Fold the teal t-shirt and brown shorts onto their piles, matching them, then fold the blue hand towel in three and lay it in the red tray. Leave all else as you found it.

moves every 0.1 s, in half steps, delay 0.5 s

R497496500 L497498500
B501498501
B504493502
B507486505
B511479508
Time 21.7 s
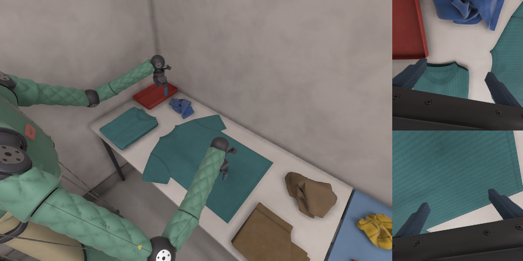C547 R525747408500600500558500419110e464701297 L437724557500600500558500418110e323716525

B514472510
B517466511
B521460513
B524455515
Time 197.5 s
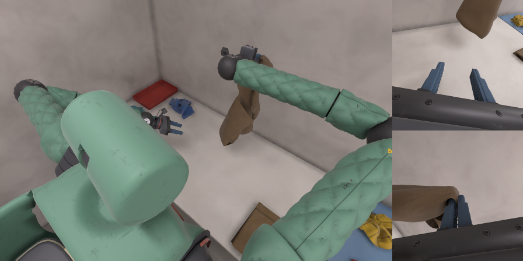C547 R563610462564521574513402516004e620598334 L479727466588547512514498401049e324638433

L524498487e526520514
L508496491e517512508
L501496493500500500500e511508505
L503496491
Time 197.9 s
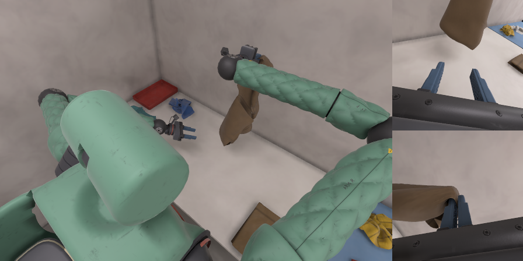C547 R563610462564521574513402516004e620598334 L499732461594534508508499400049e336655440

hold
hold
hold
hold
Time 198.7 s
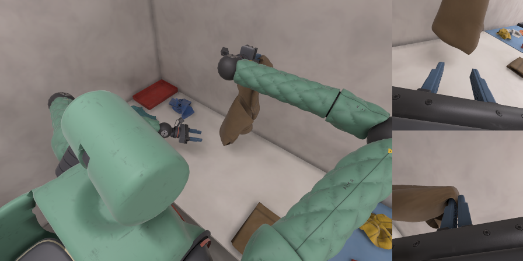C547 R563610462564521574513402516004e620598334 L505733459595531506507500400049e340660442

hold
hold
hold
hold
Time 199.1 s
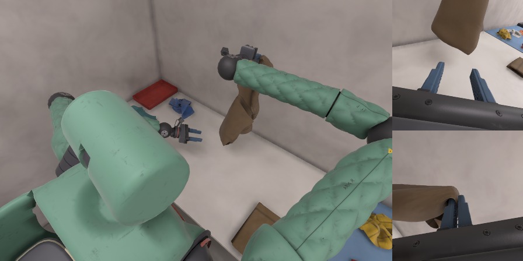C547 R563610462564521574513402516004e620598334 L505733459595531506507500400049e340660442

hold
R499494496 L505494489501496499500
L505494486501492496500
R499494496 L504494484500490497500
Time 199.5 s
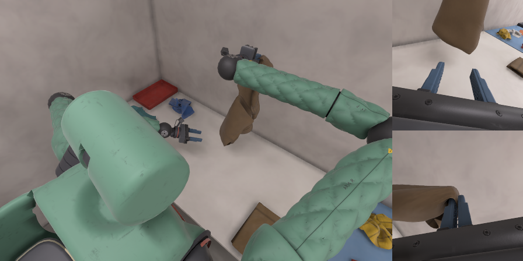C547 R563610462564521574513402516004e620598334 L505733459595531506507500400049e340660442

R497494497 L507490484503486497500
R497492500 L514490480503478494500
R494490503 L518492473504472493500
R492490503 L519492471504468493500e530538509
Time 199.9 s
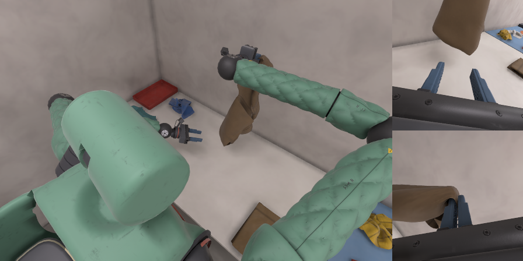C547 R563610462564521574513402516004e620598334 L505733459595530508509500400049e340661441

R489488503 L518490473503468491500
R487488504 L518490476504468490500
R486486506 L522490474504466490500
R487488507 L524490476503466491500
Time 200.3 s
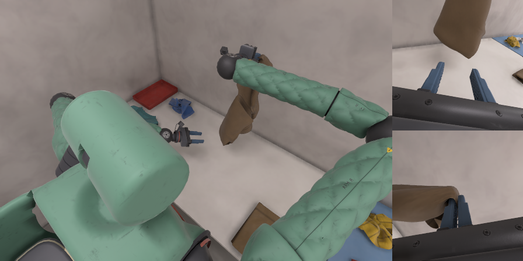C547 R562609462564521574513402516004e619597335 L507732455594526521522500402049e342661443

R487486507 L524490476504468493500
R486486509 L525488477507468493500
R483486509 L528486477508468491500
R482486510 L532488478508468491500
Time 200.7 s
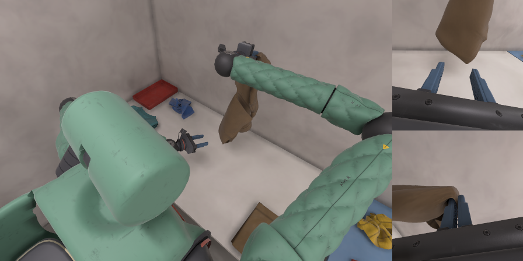C547 R560608464564521574513402516004e617597337 L511731450587519544545501411049e348669444

R480484512 L534488480510468493500
R478484515e476496527 L536486482511468494500e590576490
R476484516e474494527 L539488482511468494500e593572487
R473482516 L538488484510468493500e594570483
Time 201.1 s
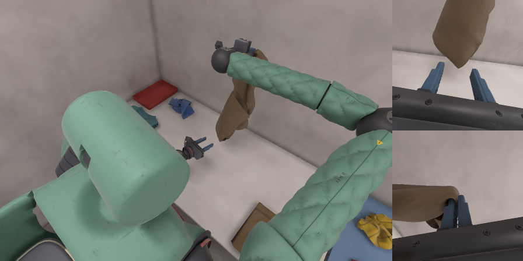C547 R557606467564521574513402516004e615596340 L517729446575513565566500424049e359683445

R475482515 L539486485510468493500
R473482516 L539484488510468493500
R476482516 L538482492511468494500
R475482517 L540482497513468496500
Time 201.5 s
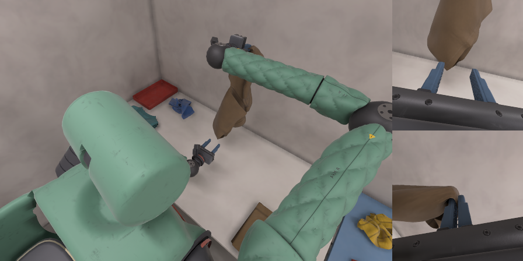C547 R552603471564521574513402516004e611594344 L524727442558504582582502442049e375701443

R475482517 L541480501514470497500e587552462
R475482515 L544478509514470497500e578564442
R473482516 L547478515513470498500e579568429
R473480516 L553476520513470498500e585562426
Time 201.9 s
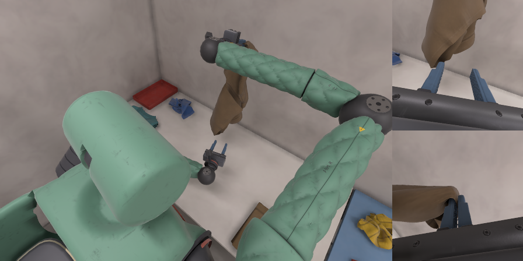C547 R547601476564521574513402516004e605592349 L533725440536495593593500464049e395715438

R475482515 L550476523513472498500e584550431
R480486512 L541480521511478500500e571540438
R489490506 L524488512507486501500e546528455
L513492504503494500500e525514477
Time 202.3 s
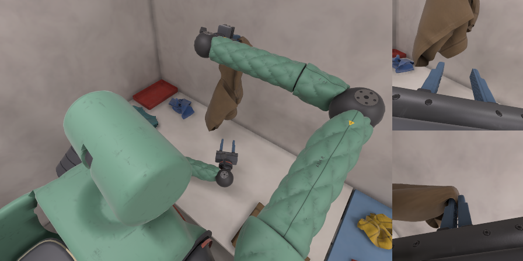C547 R541598480564521574513402516004e600591354 L542721442513485598599500487049e414727429

hold
R499496496
hold
hold
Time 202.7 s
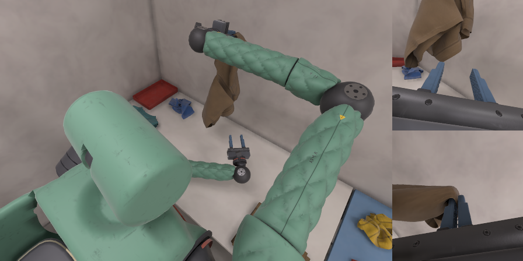C547 R537595484564521574513402516004e594589358 L552717447494477597600500506049e430739414

hold
R504494493
R504494493
hold
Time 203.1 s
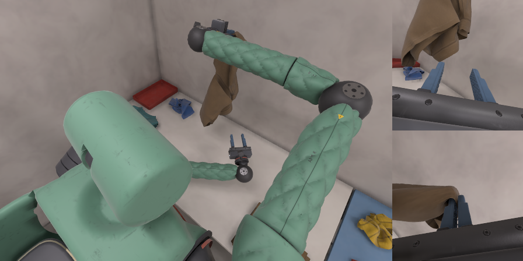C547 R536595485564521574513402516004e594589359 L553717448493476597600500507049e432741411

hold
hold
hold
hold
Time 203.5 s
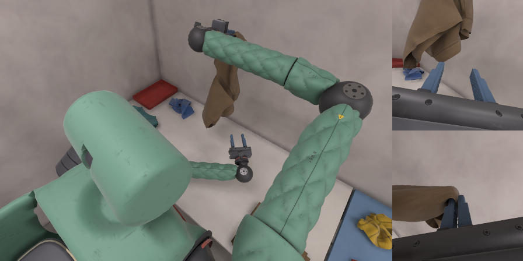C547 R537595484564521574513402516004e594589359 L553717448493476597600500507049e433741411

hold
hold
hold
hold
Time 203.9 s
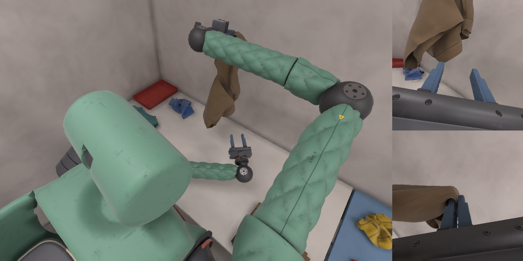C547 R537595484564521574513402516004e594589359 L553717448493476597600500507049e432741411

hold
hold
hold
hold
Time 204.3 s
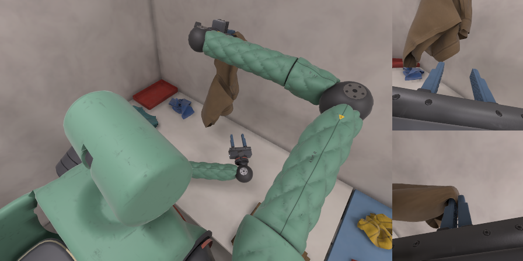C547 R537595484564521574513402516004e594589359 L553717448493476597600500507049e432741411

hold
hold
hold
hold
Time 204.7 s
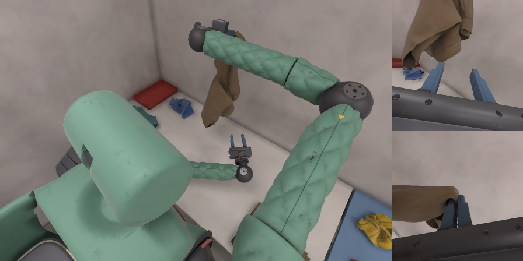C547 R537595484564521574513402516004e594589359 L553717448493476597600500507049e432741411

hold
hold
hold
hold
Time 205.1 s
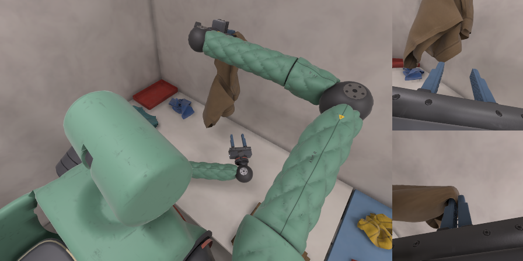C547 R537595484564521574513402516004e594589359 L553717448493476597600500507049e432741411

hold
hold
hold
hold
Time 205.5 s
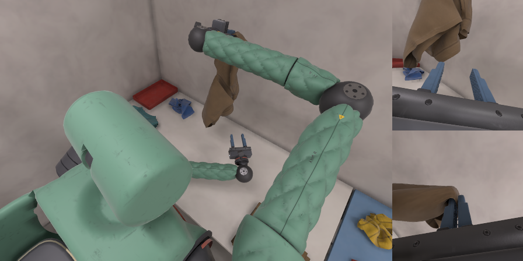C547 R537595484564521574513402516004e594589359 L553717448493476597600500507049e432741411

hold
hold
hold
hold
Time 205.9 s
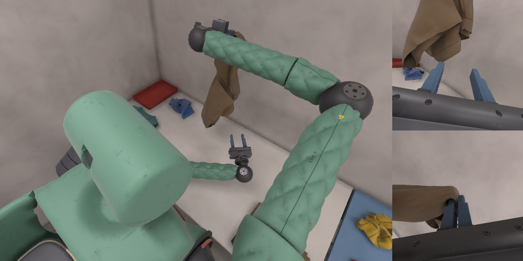C547 R537595484564521574513402516004e594589359 L553717448493476597600500507049e432741411

hold
hold
hold
L500490511508502500500e498504493
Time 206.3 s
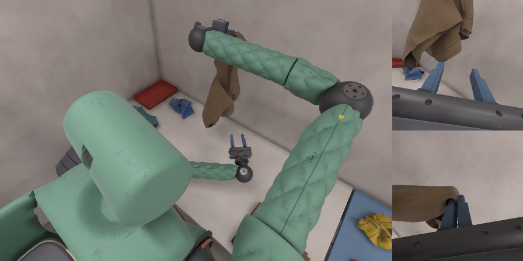C547 R537595484564521574513402516004e594589359 L553717448493476597600500507049e432741411

L499484527514506500497e491506492
L499478538520508500500e486492514
L499472547525510500497
L499466552527512501500
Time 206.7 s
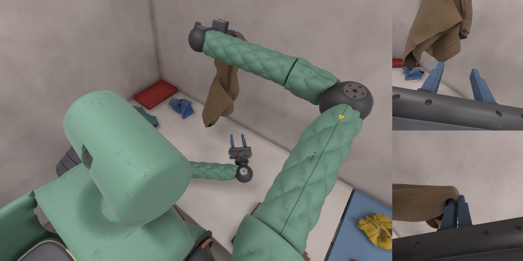C547 R537595484564521574513402516004e594589359 L553717448493476597600500507049e432741411

L497466552527512501497
L498464548528510500500
L499464547527510501500
L497462547523510500500e489460548
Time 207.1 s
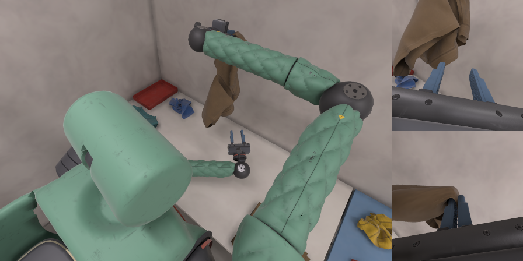C547 R537595484564521574513402516004e594589359 L553713455497465594600499503043e430741411

L494462547517510500500
L495458548514510500500
L494462544513508498500
L496468533510506498500
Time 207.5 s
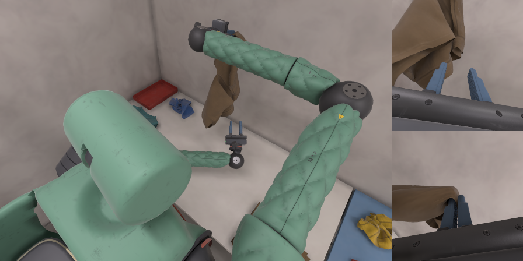C547 R537595485564521574513402516004e594589359 L552707467504446584600499495040e424734421

L498478520506504500500
L500486508
L500492500
hold
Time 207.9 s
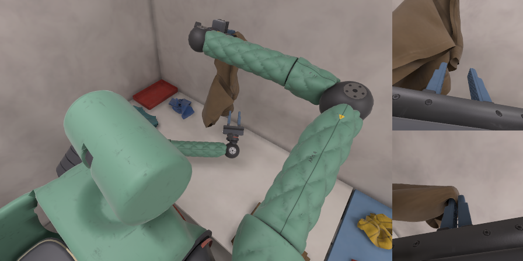C547 R537595484564521574513402516004e594589359 L551699478510436576599500487040e420726431

hold
hold
hold
L500496494
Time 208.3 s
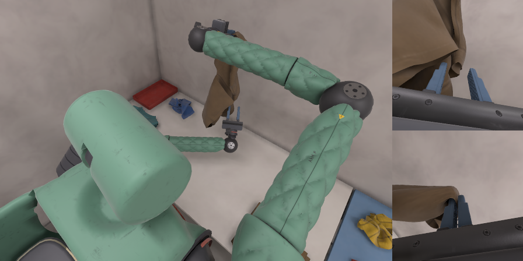C547 R537595484564521574513402516004e594589358 L551695483511433574599500485040e419722434

hold
hold
hold
hold
L503490503500500500496
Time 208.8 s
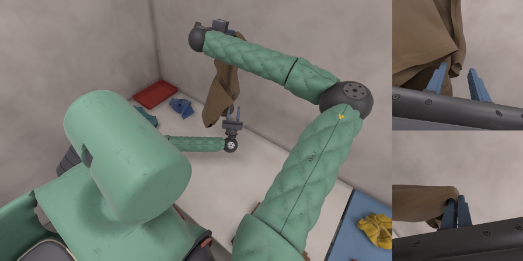C547 R537595484564521574513402516004e594589359 L551695483511433574599500485040e419722434

L504484510500500500492
L506478517e516486512
L507476521
L506474523
L505472524
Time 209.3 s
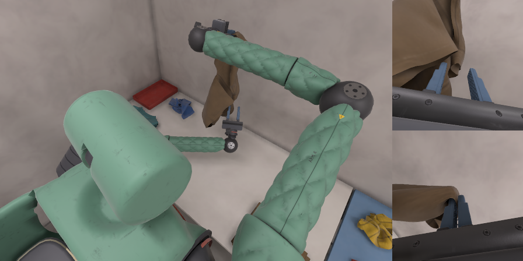C547 R537595484564521574513402516004e594589358 L551695482511433574599500485040e419722434

L505472524
L505474521
L503478514
L502482510
